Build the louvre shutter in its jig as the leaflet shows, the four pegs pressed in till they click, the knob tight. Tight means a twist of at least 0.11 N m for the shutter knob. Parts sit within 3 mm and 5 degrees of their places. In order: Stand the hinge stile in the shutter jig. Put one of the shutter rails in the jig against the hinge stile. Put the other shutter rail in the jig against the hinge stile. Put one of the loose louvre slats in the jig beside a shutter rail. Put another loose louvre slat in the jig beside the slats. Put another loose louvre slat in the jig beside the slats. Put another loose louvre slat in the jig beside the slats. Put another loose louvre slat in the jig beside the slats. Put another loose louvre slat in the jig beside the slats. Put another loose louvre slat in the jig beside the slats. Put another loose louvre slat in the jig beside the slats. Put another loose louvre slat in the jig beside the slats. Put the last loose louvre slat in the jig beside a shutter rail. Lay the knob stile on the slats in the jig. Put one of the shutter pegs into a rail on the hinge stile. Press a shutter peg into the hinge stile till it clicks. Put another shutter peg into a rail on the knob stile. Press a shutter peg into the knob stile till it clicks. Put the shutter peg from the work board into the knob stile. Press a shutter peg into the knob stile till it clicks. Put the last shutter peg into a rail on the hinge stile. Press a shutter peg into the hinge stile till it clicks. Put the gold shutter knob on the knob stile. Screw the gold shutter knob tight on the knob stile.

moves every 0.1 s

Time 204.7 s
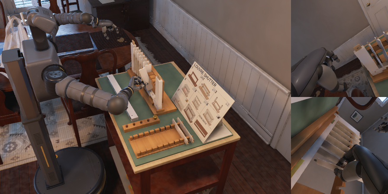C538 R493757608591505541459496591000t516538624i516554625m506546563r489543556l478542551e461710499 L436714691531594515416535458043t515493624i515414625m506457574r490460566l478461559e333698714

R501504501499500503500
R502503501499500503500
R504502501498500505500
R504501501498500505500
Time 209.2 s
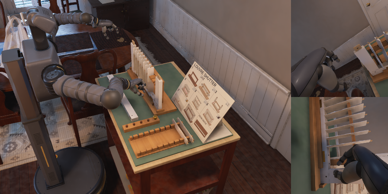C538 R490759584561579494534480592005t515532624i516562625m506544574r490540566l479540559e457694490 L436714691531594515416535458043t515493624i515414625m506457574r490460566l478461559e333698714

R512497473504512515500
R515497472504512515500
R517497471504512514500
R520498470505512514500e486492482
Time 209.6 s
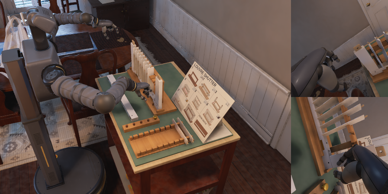C538 R496758571540591491554484583005t515532624i516562625m506544574r490540566l479540559e451691481 L436714691531594515416535458043t515493624i515414625m506457574r490460566l478461559e333698714

R522500470505512515500e488494486
R525500470506512514500e488501485
R527502469507512514500e489506486
R529504468507511514500e492504490
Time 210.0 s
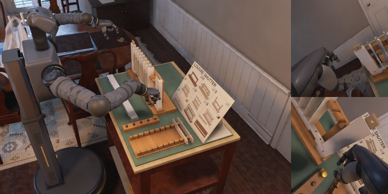C538 R507759558518598494570491570005t515532624i516562625m506544574r490540566l479540559e446691475 L436714691531594515416535457043t515493624i515414625m506457574r490460566l478461559e333698714

R532505469508511513500e496501495
R534506471509512512500e500500500
R536508472510512512500
R538510473511512511500
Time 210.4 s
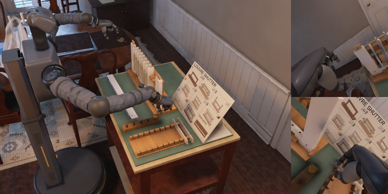C538 R521762546500600507583497556005t515532624i516562625m506544574r490540566l479540559e446692475 L436714691531594515416535457043t515493624i515414625m506457574r490460566l478461559e333698714

R539513474511512511500
R540518476512511510500
R539521479512511509500
R530523485510510507500
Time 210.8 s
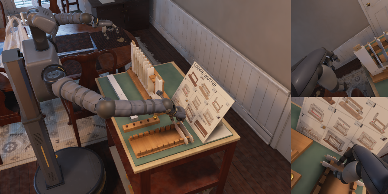C538 R538770537487596525591502542005t515532624i516562625m506544574r490540566l479540559e452700482 L436714690531594516416535458043t515493624i515414625m506457574r490460566l478461559e333698714

R520521491508507504500
R509513496504504502500
R502504499
hold
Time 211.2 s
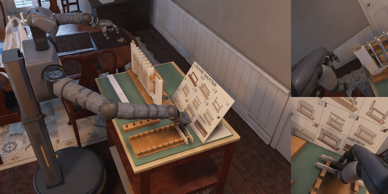C538 R541774536485594530593503537005t515532624i516562625m506544574r490540566l479540559e455705486 L436714691531594515416535458043t515493624i515414625m506457574r490460566l478461559e333698714

hold
R499508500500500499500
R499515499501500499500
R499517499
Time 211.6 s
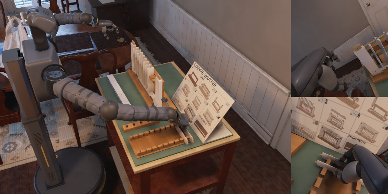C538 R541778536486594531593501537005t515532624i516562625m506544574r490540566l479540559e455707486 L436714691531594515416535458043t515493624i515414625m506457574r490460566l478461559e333698714

R500514500
R500511501
R500507500
R500503500
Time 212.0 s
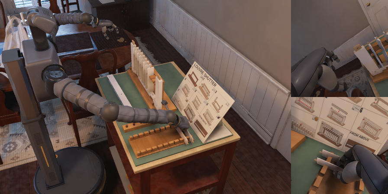C538 R541783536486594531593501537005t515532624i516562625m506544574r490540566l479540559e455710487 L436714691531594515416535457043t515493624i515414625m506457574r490460566l478461559e333698714

hold
hold
hold
Rt500504500i500495500
hold
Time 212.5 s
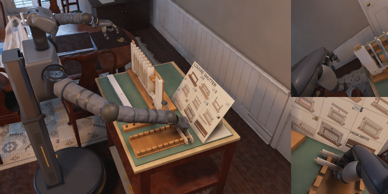C538 R541783536486594531593501537002t515534624i516559626m506544574r490540566l479540559e455710487 L436714691531594515416535458043t515493624i515414625m506457574r490460566l478461559e333698714

Ri501495500
Rt500503500i501495500
Rt500503500i501495500
Rt500499500i500498500
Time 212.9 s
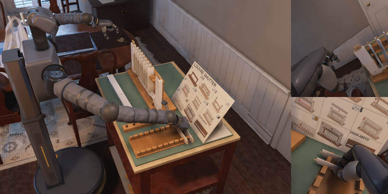C538 R541783536486594531593501537000t515536624i516555626m506544574r490540566l479540559e455710487 L436714691531594515416535458043t515493624i515414625m506457574r490460566l478461559e333698714

Rt500504499i500494498m500500499
Rt501510496i502490495m500500497r500500497l500500498
Rt501514495i502486494
Rm500500497r500500497l501500497
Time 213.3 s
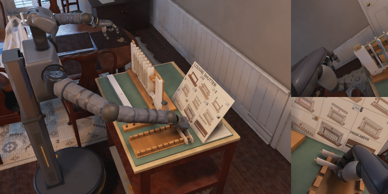C538 R541783536486594531593501537000t515537624i516554625m506544572r490540563l479540558e455710487 L436714691531594515416535457043t515493624i515414625m506457574r490460566l478461559e333698714

Rt501513496i502487495m500500497r500500497
Rm500500497l501501498
R500498500m500500497r500500497l500500498
R500495500m500500497l500500498
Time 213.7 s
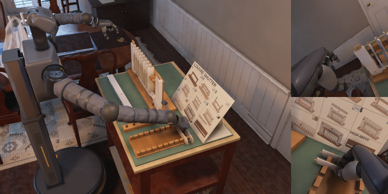C538 R541782536486594531593501537000t515538624i516554625m507544568r490540560l479540555e455710487 L436714691531594515416535458043t515493624i515414625m506457574r490460566l478461559e333698714

R500490500m500500497r500501497l500500498e501492499
R499485500
R500480500m500500497r500501498l500501498
R500476500
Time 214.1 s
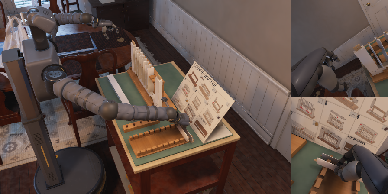C538 R541777536486594531593501537000t515538624i516554625m507544565r490541558l479540553e455706486 L436714691531594515416535458043t515493624i515414625m506457574r490460566l478461559e333698714

R493473502497498499500m500501497r500501498l500501498
R481472506493495495500
R473476510491492491500
R472482512490491489500r499501499e485479482
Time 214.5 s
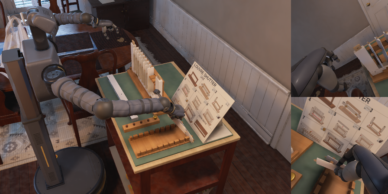C538 R533765538494598520589497545000t515538624i516554625m507545563r490542556l478541551e450698479 L436714691531594515416535458043t515493624i515414625m506457574r490460566l478461559e333698714

R473488513490491488500
R475491514490491488500
R476493515491490487500
R477494515491490486500e489504488
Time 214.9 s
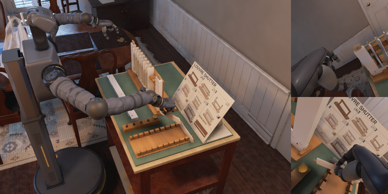C538 R523761544511599507580487558000t515538624i516554625m507545563r489542556l478541551e445693473 L436714691531594515416535457043t515493624i515414625m506457574r490460566l478461559e333698714

R477494515492491486500
R479495515492491486500
R481495517493491485500
R481496517493491485500
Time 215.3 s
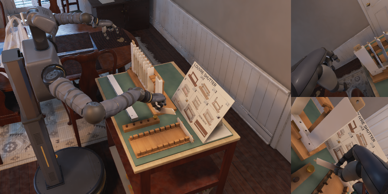C538 R514759550532595499568477570000t515538624i516554625m507545563r489542556l478541551e441696469 L436714691531594515416535458043t515493624i515414625m506457574r490460566l478461559e333698714

R481496517494490485500
R482497518494490485500
R483497518494490485500
R484498518494490485500
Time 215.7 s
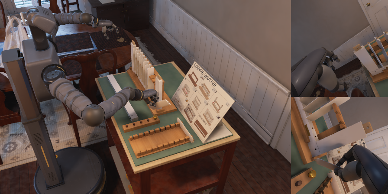C538 R507757558553585497551471581000t515538624i516554625m507545563r489542556l478541551e440698468 L436714691531594515416535458043t515493624i515414625m506457574r490460566l478461559e333698714

R485498519495490485500
R486498519495490484500
R487499519495490484500
R488499519496490485500
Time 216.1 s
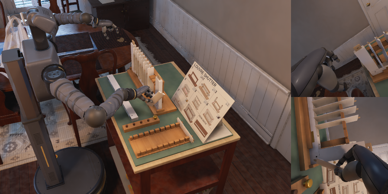C538 R502756566572570501531467589000t515538624i516554625m507545563r489542556l478541551e442702470 L436714691531594515416535458043t515493624i515414625m506457574r490460566l478461559e333698714

R488499519496490485500e507505507
R489500519495490485500
R490500520495490484500
R491501520496490485500
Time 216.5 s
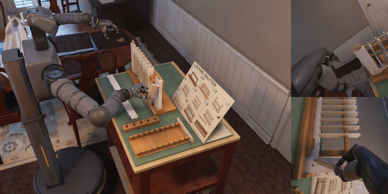C538 R498755575585552509510468594000t515538624i516554625m507545563r489542556l478541551e445705473 L436714691531594515416535458043t515493624i515414625m506457574r490460566l478461559e333698714

R492500520496490485500
R492500520495489485500
R493501519495489485500
R495502519496489485500e509505512
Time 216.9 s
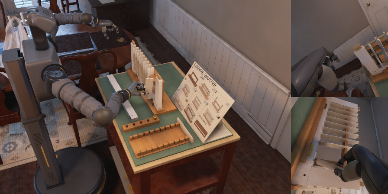C538 R495754584592533520488475596000t515538624i516554625m507545563r489542556l478541551e449708478 L436714691531594515416535457043t515493624i515414625m506457574r490460566l478461559e333698714

R496502520496490485500e510505513
R497502520495490485500
R498502520494489485500
R501503519494489486500
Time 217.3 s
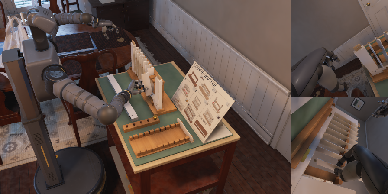C538 R494755593593513533468487594000t515538624i516554625m507545563r489542556l478541551e452711483 L436714691531594515416535457043t515493624i515414625m506457574r490460566l478461559e333698714

R504505517495491487500
R508506514496493490500
R508505510497495494500
R504502504499498497500
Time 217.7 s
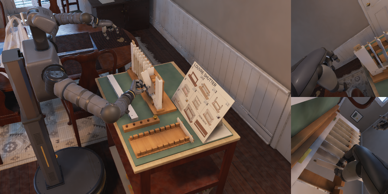C538 R496756599591503541459497591000t515538624i516554625m507545563r489542556l478541551e455713488 L436714691531594515416535457043t515493624i515414625m506457574r490460566l478461559e333698714

hold
hold
R500499500
hold
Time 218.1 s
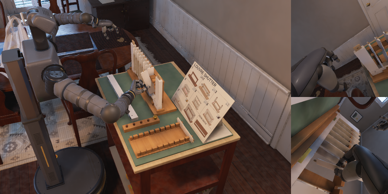C538 R496756599591503541459497591000t515538624i516554625m507545563r489542556l478541551e455713488 L436714691531594515416535458043t515493624i515414625m506457574r490460566l478461559e333698714

hold
hold
R500499500
hold
hold
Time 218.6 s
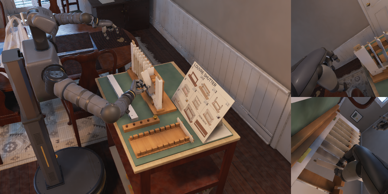C538 R497756599591503541459497591000t515538624i516554625m507545563r489542556l478541551e455713488 L436714691531594515416535458043t515493624i515414625m506457574r490460566l478461559e333698714

hold
R500503500499501502500
R501505500499501504500
R501505501499501503500t502513495r500501500
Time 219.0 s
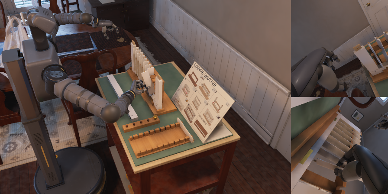C538 R497758599591507540460496592000t515538624i516554625m507545563r489542556l478541551e455713488 L436714691531594515416535457043t515493624i515414625m506457574r490460566l478461559e333698714

R501504501499501502500
R502503501498500504500
R504501501498500506500
Re502494502
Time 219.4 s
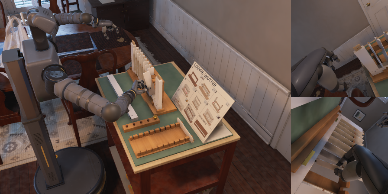C538 R498759600591513539461496592000t515538624i516554625m507545563r490543556l478541551e456712489 L436714691531594515416535457043t515493624i515414625m506457574r490460566l478461559e333698714

R501500500
hold
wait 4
R499500499
hold
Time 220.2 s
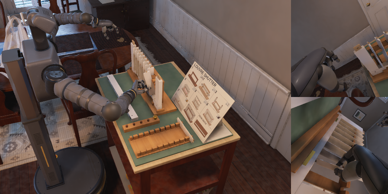C538 R498759599591513539461496592000t515538624i516554625m507545563r490543556l478541551e456711489 L436714691531594515416535457043t515493624i515414625m506457574r490460566l478461559e333698714

hold
hold
R503499502498504506500
R506498504496507512500
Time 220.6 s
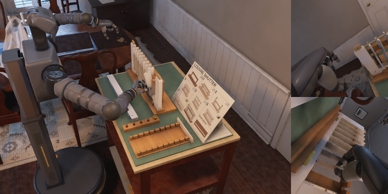C538 R499759600591519536465496593000t515538624i516555625m507545563r490543556l478541551e456711490 L436714690531594516416535458043t515493624i515414625m506457574r490460566l478461559e333698714

R507498505495505513500
R507499503496502511500
R506500502497500508500
R504501501498500506500
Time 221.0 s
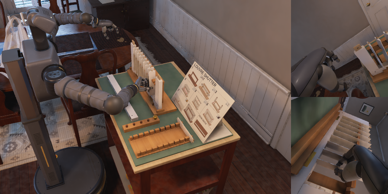C538 R501759601589534532468496595000t515538623i516555625m507545563r490543556l478541551e459704493 L436714691531594515416535457043t515493624i515414625m506457574r490460566l478461559e333698714

R502501500
R500501500499500501500
hold
hold
Rt502509497i502490496
